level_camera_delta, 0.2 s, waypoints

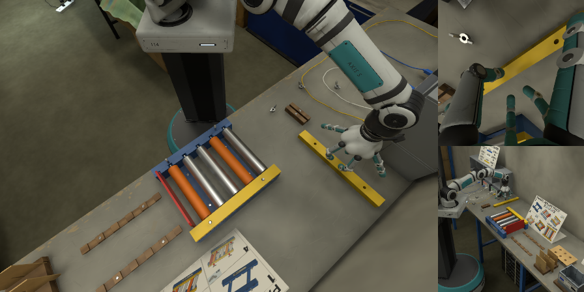R 366 645 262, -4 100 -3, -80 -5 -60, 49, tips 0 -32 147, 113 -37 129, 19 26 147, -20 26 147, -113 -37 129. Camera 721, -6 90 44, 100 7 0

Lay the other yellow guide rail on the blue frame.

R500521501t500500500i499500500m500499500r500500500l500500500
